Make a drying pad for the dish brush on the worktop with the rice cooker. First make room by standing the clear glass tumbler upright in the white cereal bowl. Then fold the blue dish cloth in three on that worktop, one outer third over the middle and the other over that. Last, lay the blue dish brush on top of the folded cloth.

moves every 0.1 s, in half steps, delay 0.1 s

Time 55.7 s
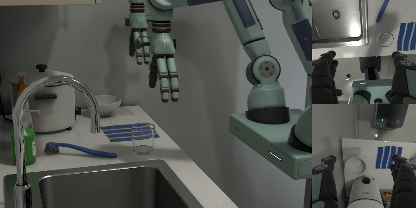C516 R481593775500600500529500404152t500408677i515590678m485590678e569517790 L505595643500600500471500596152t500592677i515409678m485409678e593519632

hold
R502502486500506500500t500504500i500497500m500497500 L505502497500506502500t500496500i500504500m500504500
R504508466500514500500t500507500i500493500m500493500 L514506490501516504500t500493500i500508500m500508500
R505514440500524500500t500510500i500490500m500490500 L524510482501526504500t500490500i500510500m500510500
R505518418500534500500t500510500i500490500m500490500 L533514474501536506500t500489500i500510500m500510500
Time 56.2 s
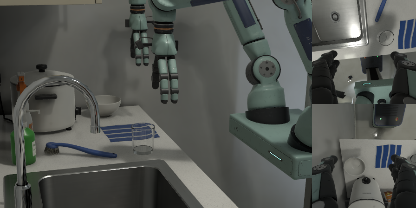C516 R482595771500600500522500402149t500414677i515585679m485585679e569517789 L507596641498600501478499598149t500587677i515416678m485416678e595518631

R507522404500540500500t500509500i500490500m500490500 L538518470503544509500t500491500i500510500m500510500
R508524400500542500500t500507500i500489500m500489500 L542518469502548511500t500493500i500511500m500511500
R509524396500542500500t500506499i500490499m500490499 L542518469502548511500t500494500i500511500m500511500
R509524394500544500500t500506499i500490499m500490499 L542520469503548509500t500494500i500511500m500511500
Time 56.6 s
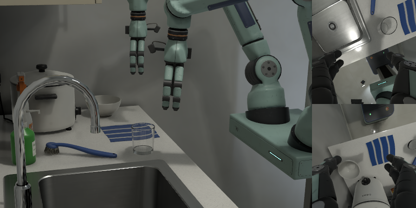C516 R484599750500600500493500400125t500425677i515572679m485572679e565517785 L515600635492600503511498599125t500575677i515429678m485429678e606515625

R509524396500544502500t500507500i500496500m500496500 L541520467503548509500t500493500i500511500m500511500
R509526396498544502500t500507500i500496500m500496500 L541520467502548511500t500493500i500511500m500511500
R509526396498544500500i500499500m500499500 L543518467502548511500t500492500i500511500m500511500
R507524396498544500500t500504501i500492500m500492500 L543520467503548509500t500492500i500511500m500511500
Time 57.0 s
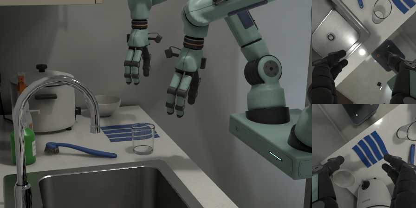C516 R486605728500600501462500408110t500433677i515565678m485565678e560518777 L524604629486599508545499589103t500567677i515442678m485442678e617513620

R507524396500544500500t500498500i500498500m500498500 L541520467503548509500t500491500i500512500m500512500
R509524396500544502500t500501500i500498500m500498500 L541520467503548509500t500491500i500512500m500512500
R509524396498544502500t500502500i500498500m500498500 L540518469503548509500t500491500i500512500m500512500
R509524396498544502500t500514500i500490500m500490500 L540518469502550511500t500491500i500512500m500512500
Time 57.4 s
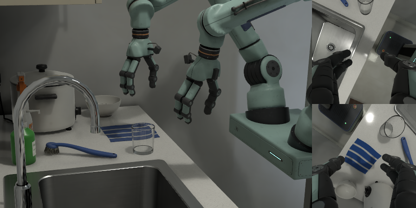C516 R487610706500600501434501425105t500434677i515561678m485561678e553521764 L532608622484597515573502568079t500557677i515455678m485455678e627513617

R506526397498544500500t500502500i500501500m500501500 L540518469500548510500t500491500i500512500m500512500
R508528398500544500500t500500499 L536518470501542508500t500490500i500512500m500512500
R507532404500542502500 L529514477501534506500t500489500i500512500m500512500
R506534410498540502500t500498500 L521512484501526504500t500489500i500506500m500506500
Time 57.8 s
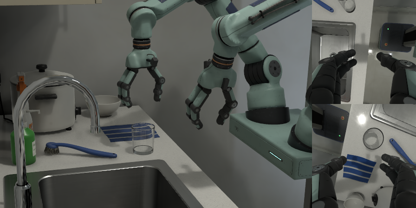C516 R489616684501600501414501450099t500438677i515560678m485560678e548525749 L540612616483596522591507541054t500546677i515469678m485469678e633512616

R507532428498534502500 L514506490502516502500t500489500i500505500m500505500
R505526450498524500500 L505502497500508500500t500489500
R501516470498514500500 L500500500t500489500
Lt500492498i500506498m500506498
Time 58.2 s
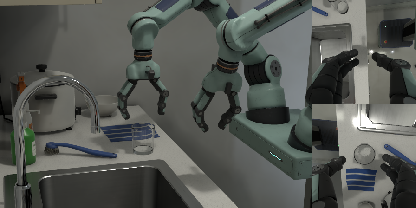C516 R491622670501600500405501470102t500437677i515561678m485561678e545530737 L543613614484596524595509531035t500532677i515475678m485475678e634512615

Lt500498500i500500499m500500499
Lt500498500
Li500497501m500497501
R500504500
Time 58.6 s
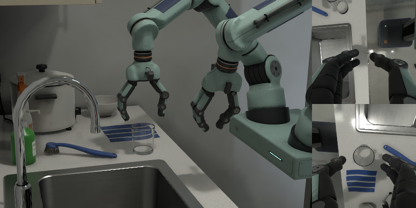C516 R491622669500600500404500471102t500437677i515561678m485561678e545531736 L543613614484596524595508531028t500527677i515476677m485476677e634512615

R502520500
R502538502
R501550504
R499550504
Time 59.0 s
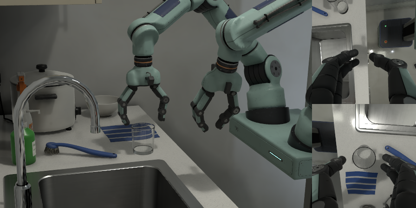C516 R491628669501600500404501471102t500437677i515561678m485561678e544531736 L543613614484596524595508531028t500526677i515475678m485475678e634512615

R502546502
R502538500
R502524500
hold
